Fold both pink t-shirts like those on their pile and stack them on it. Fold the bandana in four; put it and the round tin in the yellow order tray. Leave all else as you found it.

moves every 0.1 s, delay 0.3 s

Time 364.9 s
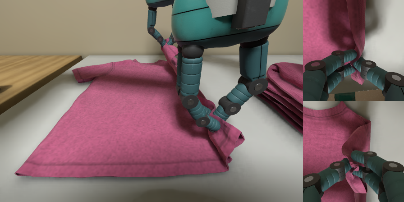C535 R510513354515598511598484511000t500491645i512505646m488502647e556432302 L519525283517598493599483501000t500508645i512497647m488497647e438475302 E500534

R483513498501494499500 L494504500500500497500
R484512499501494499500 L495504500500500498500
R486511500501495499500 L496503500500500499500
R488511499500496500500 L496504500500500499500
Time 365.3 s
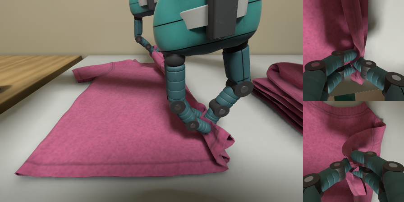C535 R501518354517597514596480520000t500491645i512505646m488502647e547437302 L516526283522597493598478502000t500508645i512497647m488497647e432477301 E500534

R491510499500496500500 L497504500500500498500
R493508500501497500500 L498503500
R494507500501497500500 L498502500
R495506500 L498502500
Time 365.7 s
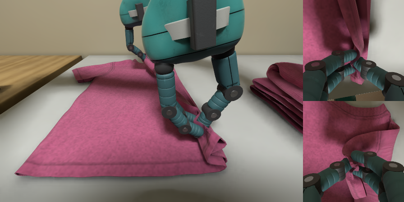C535 R495523354517597516594479527000t500491645i512505646m488502647e542441302 L515528283524597493597476502000t500508645i512497647m488497647e428479300 E500534

hold
hold
hold
R497501500500499499500 L499500500500500499500
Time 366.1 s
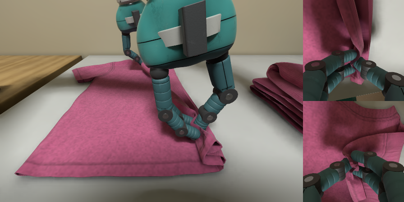C535 R493526353517597517593478530000t500491645i512505646m488502647e539443302 L514529283525597493597475502000t500508645i512497647m488497647e427480300 E500534

R494501500 L496501500
R491502499500499499500 L493502500500500498500
R491503500500499499500 L492502500500500498500
R489504500500499498500 L492502500500500498500
R489503501 L492501500500500498500
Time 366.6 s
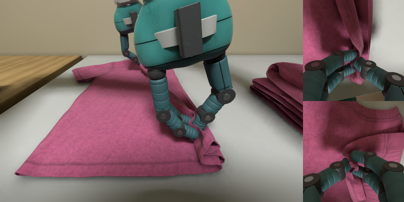C535 R492526353518597517592478531000t500491645i512505646m488502647e538444302 L513529283526596493597474502000t500508645i512497647m488497647e425480300 E500534

R488503500500499499500 L492502500500500498500
R489502500500499498500 L492502500500500498500
R491502500500499499500 L493501500
R493502500500499499500 L495501500500500499500
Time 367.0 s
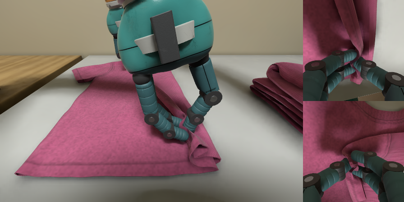C535 R487527353519597518592476532000t500491645i512505646m488502647e532448300 L510530283529595493596471502000t500508645i512497647m488497647e420481298 E500534

hold
hold
hold
hold
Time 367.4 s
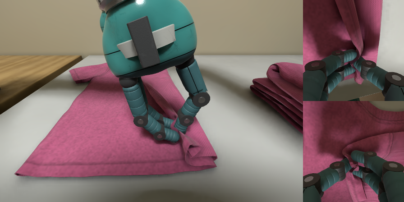C535 R483528353521596518591474533000t500491645i512505646m488502647e527451299 L507530283531595493595469502000t500508645i512497647m488497647e416482296 E500534

R499500500500500503500t500524486i500481490m500481489e504494501 L499500500501500503500t500474484i500519489m500521488
R499500500499500506500t500507494i500499496m500499496 L499499500501500506500t500492494i500502496m500503496
R499499499499500508500t500485500i500519500m500520500 L498499500500500507500t500513499i500482499m500483499
R497500498499499508500t500477501i500523500m500522500 L497500500500500507500t500521500i500478500m500476499
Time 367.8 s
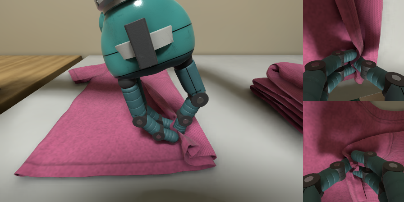C535 R483528353521596518591474533000t500491645i512505646m488502647e527451298 L507530283531595493595469502000t500508645i512497647m488497647e415482296 E500534

R495500498499499507500t500474502i500526501m500529501 L496500500500500507500t500524501i500475501m500474500
R494500498499499507500t500487501i500514501m500516501 L495500500500500507500t500513501i500486501m500486501
R493500498499500508500t500496500m500508500 L494500500500500507500i500494500
R494499498499500508500i500501500m500501500 L494500500500501508500
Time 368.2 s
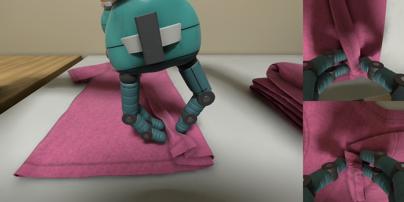C535 R482528353510598517593485534027t500476645i512521646m488519646e532448300 L505530283521598494598479502024t500521645i512481646m488481646e420479298 E500534

R494500498499499507500t500501500 L494500500500501508500t500499500m500501500
R494499498499499507500i500499500 L493499500500500507500i500501500
R493499498499500507500 L492499500500500507500
R492498499499500507500 L492499500500500507500
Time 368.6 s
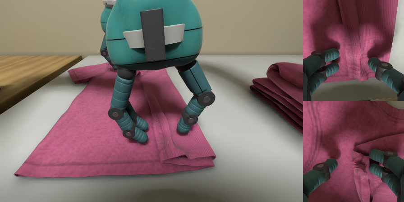C535 R479528352499599515594495535046t500468645i512531647m488531647e536448302 L503530283510599494600490501041t500530645i512471646m488471647e424477300 E500534

R492499499499500507500 L492499500500500507500
R491499498500500507500 L491499500500500507500
R490499498500499505500 L490499500500500505500
R490499498500499503500 L490500500
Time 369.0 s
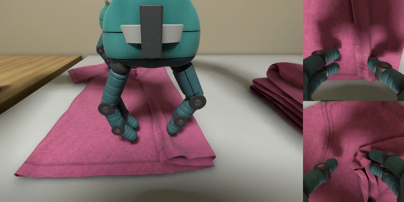C535 R475527351489598514593506536045t500468645i512530647m488531647e540448303 L499530283500600494600501501040t500529645i512472646m488472647e426474301 E500534

R489500498 L489500500500500501500
R488500498 L490500500
R488500498e485500497 L490500500
R488499499 L490500500
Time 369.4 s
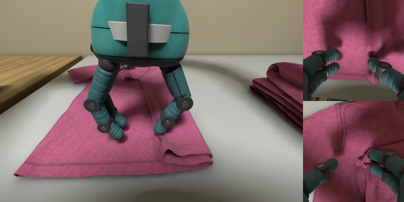C535 R471527350482597513592512536045t500468645i512530647m488531647e541449303 L494530283494600494600506501040t500529645i512472646m488472647e426473301 E500534

R488499499 L490500500
R488501499 L490501501
R488500499 L489500501
R489500499 L489500500
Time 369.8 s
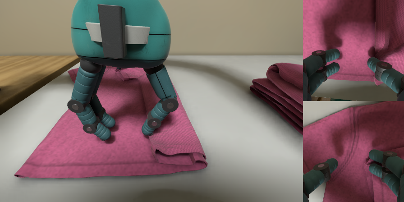C535 R466527350482597513592512536045t500468645i512530647m488531647e536449302 L490530283493600494600507501040t500529645i512472646m488472647e422473300 E500534

R493500499
L498500500
hold
hold
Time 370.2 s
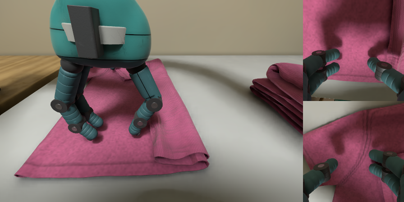C535 R461527349482598513592512536045t500468645i512530647m488531647e531451300 L486530283493600493600507501040t500529645i512472646m488472647e417472299 E500534

R498498500501499500500 L498497500
R496495500502498499500 L495494500
R493493500502497498500 L492491500501500499500
R490493500503495498500 L489491500
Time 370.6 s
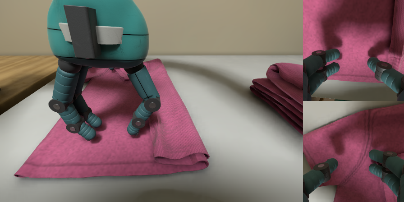C535 R461527349482597514592512537045t500468645i512530647m488531647e530452300 L485530283493600493600507501040t500529645i512472646m488472647e416472299 E500534

R487496499504494497500 L486495500501500499500
R484498497505494497500 L483499499501500498500
R480500495505493497500 L480500498501501498500
R478500493505493497500 L479500498501501499500
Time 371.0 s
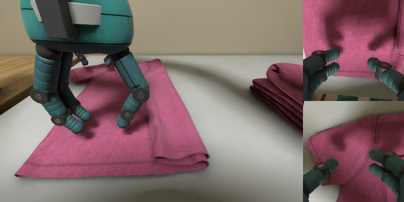C535 R457524349484597516590508542045t500468645i512530647m488531647e527451299 L481526283494600495600506501040t500529645i512472646m488472647e412470298 E500534

R478501492505494497500 L479500498501500499500e477493488
R479501493505494497500 L480500499502500499500
R481501495505494497500 L482501499502500499500
R484502497505494498500 L484502500501500499500
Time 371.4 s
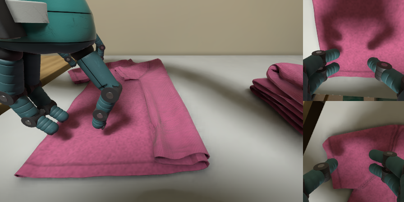C535 R449524347487597522586500551045t500468645i512530647m488531647e519452294 L473526282497600496600503500040t500529645i512472646m488472647e403469293 E500534

R488507499505494498500 L487506500501500499500
R491510500504494498500 L490511500501500499500
R493510500503496498500 L492512500
R496507500502497498500 L495509500500500499500
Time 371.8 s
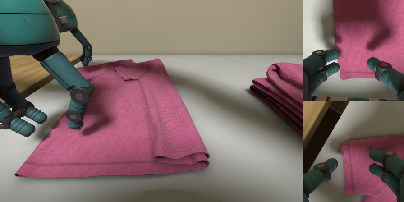C535 R441525345488595528581493559045t500468645i512530647m488531647e510455289 L466527281499600499600501501040t500529645i512472646m488472647e393466287 E500534

R498504500
L499501500
hold
hold
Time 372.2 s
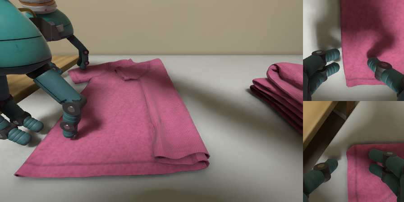C535 R439529345489595531577488563045t500468645i512530647m488531647e505460285 L463531281500600499600500501040t500529645i512472646m488472647e389468284 E500534

L500501500
R500502500 L500502500
R500505501 L500504500501500500500
R500506501 L501506500
R500506501501500500500 L501506500
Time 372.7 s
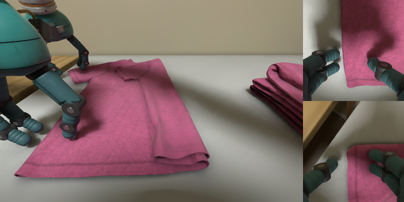C535 R439529345489595531577488563045t500468645i512530647m488531647e505461284 L463531281500600499600500501040t500529645i512472646m488472647e388468283 E500534

R500505501 L500505501500499500500
R501506501 L500505500t500501501
hold
R501504500 L499503501
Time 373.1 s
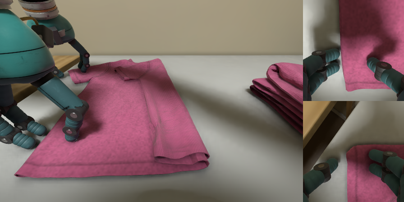C535 R438531345489594532577488563045t500469645i512530647m488531647e504463284 L463533281500600500600500501039t500528645i512472646m488472646e389470284 E500534

hold
Rt500499501 Lt500502501
L500502500
hold
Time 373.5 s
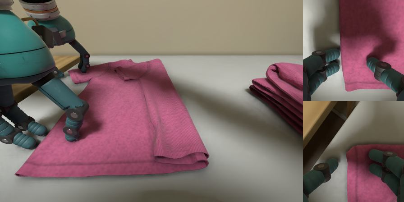C535 R438531345488594531577489563045t500469645i512530647m488531647e505463284 L463533281501600500600499501039t500528645i512472646m488472646e389470283 E500534

R501503500t500499501
L499502501500500501500t500503501
Rt500499501
hold
Lt500503501
hold
Rt500504500i500496500m500496500 Lt500498501i500503500m500504500
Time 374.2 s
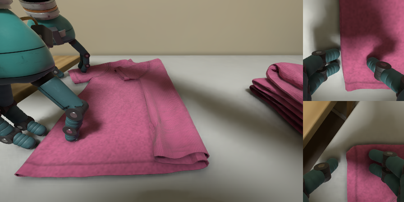C535 R438531345488594532577488563045t500469646i512530647m488531647e505462285 L463533281500600500600500501039t500528645i512472646m488472646e389470283 E500534

Rt500505500i500495500m500495500 L500502501t500496500i500504500m500505500
R502504501501500498500t500505500i500495500m500495500 L501503501t500495500i500504500
R503504502502501498500t500505500i500495500m500495500 L501503500t500495500i500504500m500505500
R502503501502501498500t500505500i500495500m500495500 L500502500t500495500i500504500m500505500
R503504502501501497500t500505500i500495500m500495500 L500502501t500496500i500504500m500505500
R502503502501501497500t500505500i500495500m500495500 L501503501t500495500i500504500m500505500
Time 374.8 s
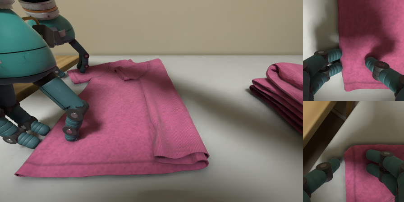C535 R439531346489594532577487563037t500472646i512526647m488526647e505462284 L464533281501600500600499501032t500525645i512476646m488476646e389470284 E500534

R502503501t500505500i500495500m500495500 Lt500496500i500504500m500505500
R502504501502500498500t500505500i500495500m500495500 L500502500t500496500i500504500m500505500
R502503501502500498500t500504500i500495500m500495500 L500502500t500496500i500504500m500505500
R502503501501501498500t500504500i500495500m500495500 L501503500i500504500m500505500
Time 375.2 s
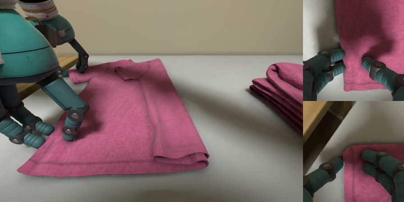C535 R439531346492594534577485561026t500477645i512520647m488520647e503463283 L464533281501600500600499501022t500520645i512480646m488482647e390470284 E500534

R503503502501501498500t500504501i500495500m500495500 Lt500497500i500504500m500505500
R502503501501500498500i500495500m500495500 L500502500t500497501i500504500m500505500
R502503502502500498500t500503501i500495500m500495500 L501502500t500497501i500504500m500505500
R502503502502501498500t500504500i500495500m500495500 L501503500t500497501i500504500m500505500
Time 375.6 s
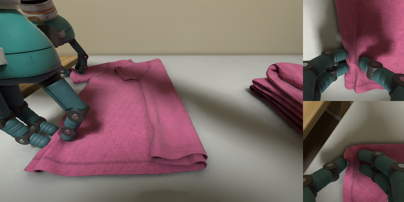C535 R440531346493593535578482561015t500483645i512514647m488515647e503463283 L465533281500600500600500501012t500516645i512485646m488488647e390471285 E500534

R502503502501501498500t500504500i500495500m500495500 Lt500496500i500505500m500505500
R502503501501501498500t500504500i500495500m500495500 L500503500t500496500i500505500m500506500
R501503500501501498500t500504500i500495500m500495500 L500503500t500501500i500505500m500506499
R501504500t500504500i500494500m500495500 L501503500i500505500m500506499
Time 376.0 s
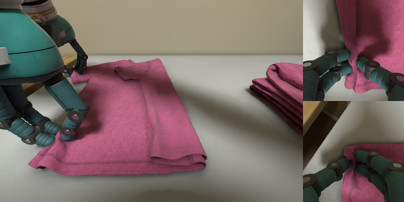C535 R440531347496593538578479560004t500488645i512509647m488509647e502464282 L465533281500600501600500501005t500512645i512489647m488492647e391471285 E500534

R500504500500500499500t500505500i500494500m500495500 Li500506500
Rt500501500i500497499m500499500 Li500506499
R500504499t500513494i500489494m500490495 L500502500i500507499
Rt500524487i500480489m500481490 Lt500490496i500509495m500510495
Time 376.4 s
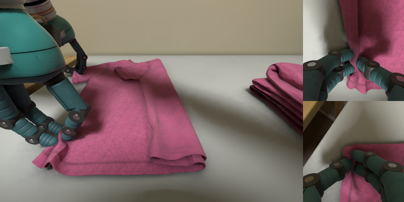C535 R441531347498592539578477559000t500490646i512505648m488506647e501465280 L466533281500600500600500501001t500512645i512493647m488496647e392471286 E500534

Rt500531481i500474485m500474486 Lt500479489i500517490m500518490
Rt500530481 L500503500t500471483i500523486m500524486
Li500522487
hold
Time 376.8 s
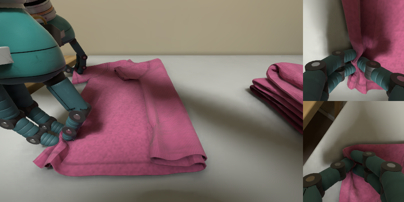C535 R441531347499592539578476559000t500492646i512504647m488505647e500466279 L466533281500600500600500501000t500513645i512497647m488498647e392471286 E500534

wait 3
R501501500499501501500 L500501500
R502498500 L500499500
R503495500498502502500 L500498500499500500500
R504491500498503502500t500525485i500479488m500480489 L501496500
R505488501498504502500t500519490i500484492m500485493 L501495500498500501500
